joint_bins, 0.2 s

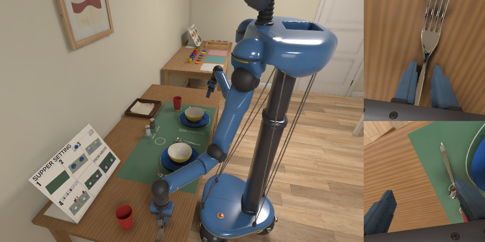R joints 59 1 117 8 -106 -44, 302 -531 902, 22 -11 -97, 22 97 -6, 92. L joints 52 14 80 0 -93 -138, 353 564 780, 0 0 -100, 100 6 0, 24. Torso joints 701. Base. Camera 126 1085 1719, 21 -80 -56, -97 -25 -1

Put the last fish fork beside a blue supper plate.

128 128 128 128 128 128 250 128 128 126 128 130 128 66 128 128 128 128
